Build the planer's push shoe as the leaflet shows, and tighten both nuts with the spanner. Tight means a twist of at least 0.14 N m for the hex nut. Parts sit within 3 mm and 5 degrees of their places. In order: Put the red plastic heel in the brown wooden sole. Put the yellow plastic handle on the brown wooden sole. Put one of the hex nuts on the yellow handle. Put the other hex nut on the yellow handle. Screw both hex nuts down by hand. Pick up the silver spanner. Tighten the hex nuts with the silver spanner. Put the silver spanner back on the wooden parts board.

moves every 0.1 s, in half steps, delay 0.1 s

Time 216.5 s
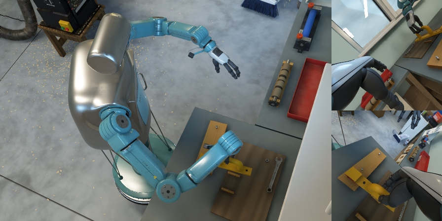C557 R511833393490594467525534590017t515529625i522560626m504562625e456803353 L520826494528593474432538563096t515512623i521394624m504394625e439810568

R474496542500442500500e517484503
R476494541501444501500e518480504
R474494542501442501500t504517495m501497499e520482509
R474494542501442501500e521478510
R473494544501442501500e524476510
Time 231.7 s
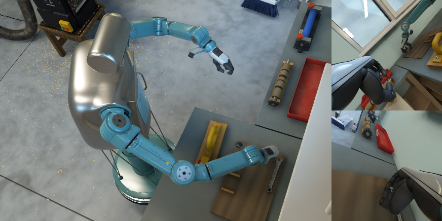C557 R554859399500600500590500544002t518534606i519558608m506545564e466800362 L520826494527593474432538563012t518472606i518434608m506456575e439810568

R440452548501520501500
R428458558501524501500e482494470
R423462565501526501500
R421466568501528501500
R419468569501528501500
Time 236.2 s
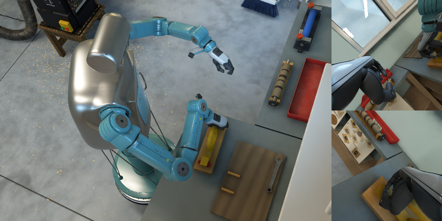C557 R503860441486599505597515481004t517533606i519559608m506545564e461816374 L520826494527593474432538563012t518472606i518434608m506456575e439810568

Rt500495501i499507500m500500502
Rt500497500m500501505
Rm500500507
Rm500499510
R500500500m500499506
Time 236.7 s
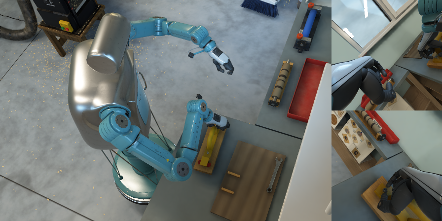C557 R503860441486599505597515481013t517528606i518566608m506545569e461816374 L520826494528593474432538563012t518472606i518434608m506456575e439810568

Rm500499503
R500494500
R500486500
R500470500
R500450500
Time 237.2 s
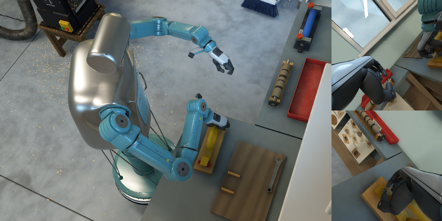C557 R503858441486599505597514481012t518528606i518566608m506544574e462815374 L520826494528593474432538563012t518472606i518434608m506456575e439810568

R500436494
R503432486
R510442468500498500500e513468473
R520460444499498499500
R527478422499498499500
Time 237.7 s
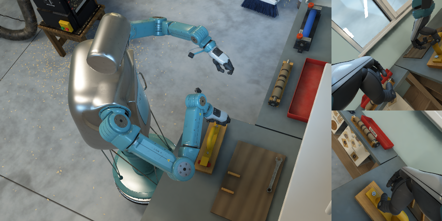C557 R505842436487599505597514482012t518528606i518566608m506543574e464808368 L520826495527593474432538563012t518472606i518434608m506456575e439811568

R529494410499498499500
R530504400499498496500
R532508395499498496500
R533510397499498496500
R532512398499498496500e456464439
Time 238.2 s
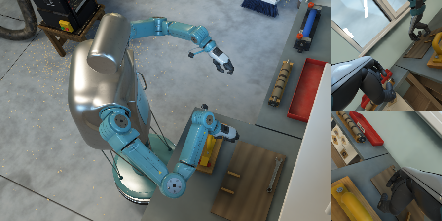C557 R513842410489599504598511484012t518528606i518566608m506543574e453801349 L520826494528593474432538563012t518472606i518434608m506456575e439810568

R532514398499498496500
R533514397499498496500
R533516397499498496500
R532516398499498496500
R532516398499498496500
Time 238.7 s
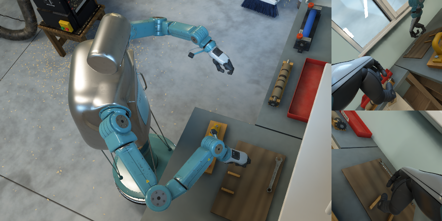C557 R522846383493600502599507486012t518528606i518566608m506543574e443793338 L520826494528593474432538563012t518472606i518434608m506456575e439811569

R533518397499498496500
R532520398499498496500
R531520401499498496500
R531520401499498496500
R530522400499498496500
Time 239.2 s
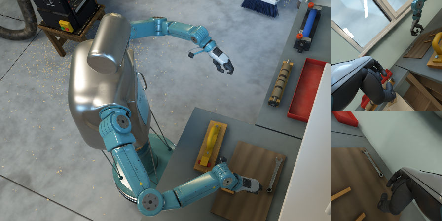C557 R530851355496600501599504488012t518528606i518566608m506543574e440790335 L520826494528593474432538563012t518472606i518434608m506456575e439811569

R531526404497498494500e513502507
R527530414499498496500
R521532431499498496500
R514534452
R509528472
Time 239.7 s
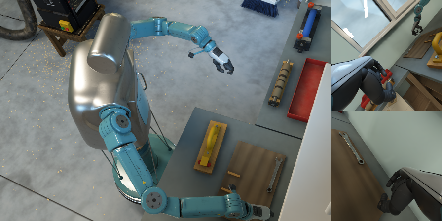C557 R537858333499600501599501490012t518528606i518566608m506543574e444793339 L520826494528593474432538563012t518472606i518434608m506456575e439811568

R504520487
R501512499
hold
hold
R500500500
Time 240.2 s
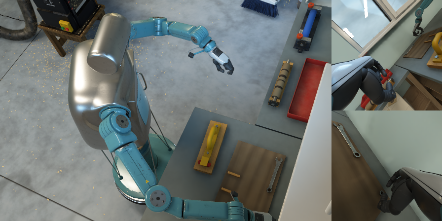C557 R538862330500600500599500490012t518528606i518566608m506543574e445795340 L520826494528593474432538563012t518472606i518434608m506456575e439811568

hold
R500504500
R499510499
R499518499
R499524499
R500524500
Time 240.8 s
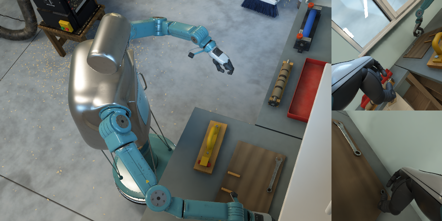C557 R538865330499600500599501490012t518528606i518566608m506543574e446796341 L520826494528593474432538563012t518472606i518434608m506456575e439811568

R500516500
R500508500
hold
R500504500500500500500
Ri499500500
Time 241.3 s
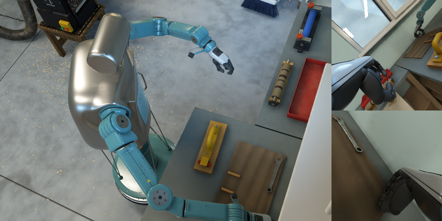C557 R538868330500600500599500490012t517528606i518565607m506543574e446798342 L520826495528593474432538563012t518472606i518434608m506456575e439811568

hold
R497504500500500500500t500505500i500496500
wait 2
Ri500496501
Rt500502500i500496501
Ri500496501
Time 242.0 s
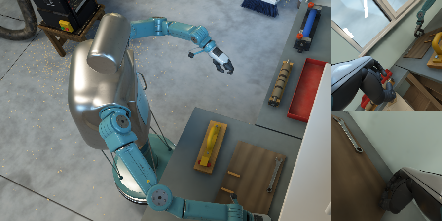C557 R538868330500600500599500490005t518533606i518561607m506543574e446798342 L520826495528593474432538563012t518472606i518434608m506456575e439811568

Rt500502500i500495500
Rt500499500i500499500
Rt500501499i500498499m500500499
Rt501502498i501498498m500500497
Rt501504498i501497498
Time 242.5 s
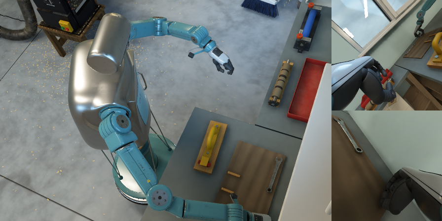C557 R538868330501600500599499490003t517533606i518559607m506543573e446798342 L520826495528593474432538563012t518472606i518434608m506456575e439811568

Rm500500497
R500502500i500497499m500500497
Rm500500497
Rm500500497
Rm500500497 L499502496501498501500
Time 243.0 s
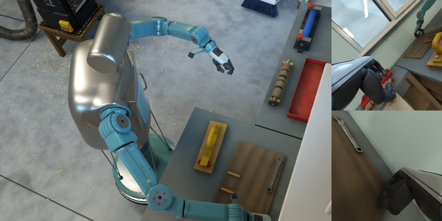C557 R538868330500600500599500490002t518534606i518558607m506543568e446798342 L520826495528593474432538563012t518472606i518434608m506456575e439811568

R499500499 L499506490500496503500
R499496499 L496512479500492506500
R500490500t500502499m500501498 L492520469501488510500
R501480501 L487526456501484513500
R500470503 L485532448501478516500
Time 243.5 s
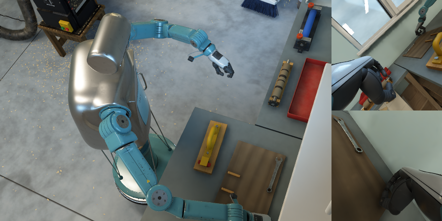C557 R538866330500600500599500490002t518534606i518558607m506544565e445796341 L519829489524594477426533558012t518472606i518434608m506456575e441815563

R493464510 L485536442501474516500
R486462523 L483538438500474517500
R473468544 L485534442500476517500
R459478566 L486532449500480514500
R450486580 L490524462499484510500
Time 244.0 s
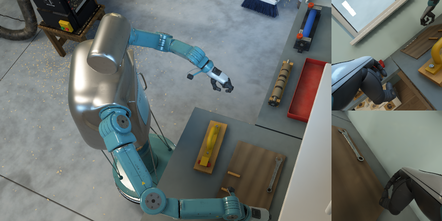C557 R534857337500600500599500490002t518534606i518558607m506545564e438791335 L514839474514597481411520540012t518472606i518434608m506456575e444823546

R447490586501500501500 L493514476500490506500
R446492590 L496508487500496503500
R446494593
R446494590
R446494590
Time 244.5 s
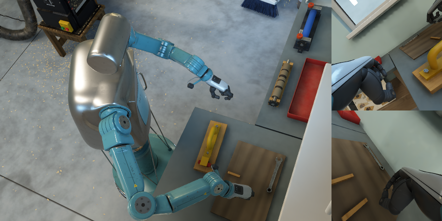C557 R519855361500600500599500490002t518534606i518558607m506545564e432788331 L512842469511598481408517534012t518472606i518434608m506456575e444825542

R446492590e501502501
R444492592503500503500
R449492585
R454496576
R464496558
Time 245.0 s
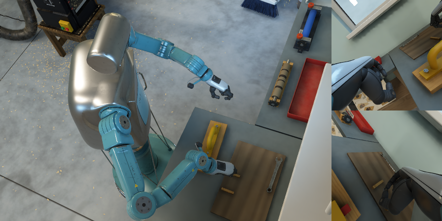C557 R505853385500600501599500489002t518534606i518558607m506545564e433792333 L512842469511598481408517534012t518472606i518434608m506456575e444824542

R476498541
R486500523
R494500508
hold
hold
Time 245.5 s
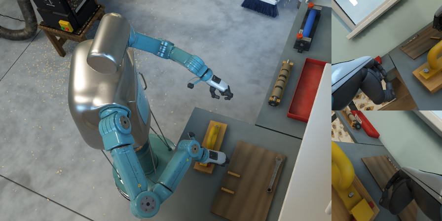C557 R500852392499600501599501489002t518534606i518558607m506545564e434794334 L513842469511598481408517534012t518472606i518434608m506456575e444824542

hold
R501500501 L500500503 B500500499
R504500504 L500500506501498501500 B500501497
R504500507500498500500 L499500507 B500501495
R507500510500496500500 L499500510500496500500 B500501494
R508500511500496500500 L499500513 B500501492
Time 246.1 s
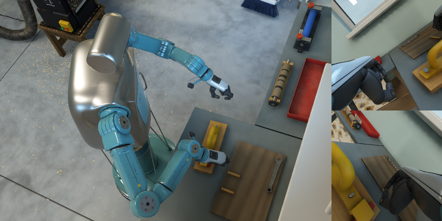C557 R500852393499600501599501490002t518534606i518558607m506545564e433796335 L512842470511598482407516534012t518472606i518434608m506456575e445824543

R511500514500496500500 L499500516500496500500 B500501490
R511500517500494500500 L499500518500494500500 B500501488
R513500518500494500500 L499500521500494500500 B500502487
R514500520501494499500 L498500524500494500500 B500502485
R517500523501494499500 L497500525500494500500 B500502483
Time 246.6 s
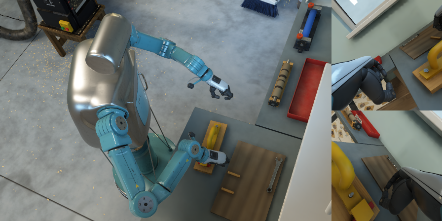C557 R500853392499600501599501490002t518534606i518558607m506545564e431799336 L513842470511598482407516534012t518472606i518434608m506456575e447825544

R518500524500492500500 L498500527500492500500 B500503482
R518500527500492500500 L497500528500492500500 B499503482
R520500531500492500500 L497500531500492500500 B499503480
R520500528499492499500 L496500533500492500500 B500503479
R523500528500490500500 L497500531500490500500 B500503478
